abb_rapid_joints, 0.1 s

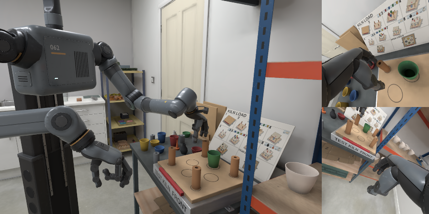R joints -2 54 -33 129 30 -55 18, 445 -170 175, 0 0 -100, 82 57 0, 50, tips 17 13 124, 27 80 125, 6 80 125, -13 40 67. L joints 25 20 -26 82 -7 -104 101, 595 284 178, 1 -1 -100, -21 -98 1, 68, tips 17 -5 124, 27 -89 125, 6 -89 125, -13 -40 66. Torso joints 881. Base. Camera 783 -541 498, -42 88 -21, 90 43 0
T_ROB_R: MoveAbsJ [-2.2,53.7,-33.3,129.2,30.3,-55.0,17.8], vmax, fine, tool0;
T_ROB_R: g_MoveTo 50.0;
T_ROB_R: Set_thumb [17.1,13.3,123.9];
T_ROB_R: Set_index [26.5,79.5,124.9];
T_ROB_R: Set_middle [5.6,80.1,124.7];
T_ROB_R: Set_ring [-13.1,40.1,67.1];
T_ROB_L: MoveAbsJ [25.4,19.8,-26.3,82.3,-7.4,-104.2,100.6], vmax, fine, tool0;
T_ROB_L: g_MoveTo 67.8;
T_ROB_L: Set_thumb [16.9,-4.6,124.0];
T_ROB_L: Set_index [27.4,-88.9,124.9];
T_ROB_L: Set_middle [5.6,-88.9,124.8];
T_ROB_L: Set_ring [-13.1,-40.3,66.3];
Set_torso [880.7];
Set_base [0.0,0.0,0.0];

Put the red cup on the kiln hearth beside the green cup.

T_ROB_R: MoveAbsJ [-2.2,53.7,-33.3,129.1,30.3,-54.9,17.8], vmax, fine, tool0;
T_ROB_R: g_MoveTo 49.7;
T_ROB_R: Set_thumb [17.2,13.6,123.9];
T_ROB_R: Set_index [26.4,79.7,124.9];
T_ROB_R: Set_middle [5.6,80.0,124.7];
T_ROB_R: Set_ring [-13.0,40.1,66.5];
T_ROB_L: MoveAbsJ [18.8,22.1,-23.2,88.4,-8.4,-105.7,101.1], vmax, fine, tool0;
T_ROB_L: g_MoveTo 68.1;
T_ROB_L: Set_thumb [17.0,-4.3,124.0];
T_ROB_L: Set_index [27.0,-89.1,124.9];
T_ROB_L: Set_middle [5.6,-88.8,124.8];
T_ROB_L: Set_ring [-13.2,-40.6,66.2];
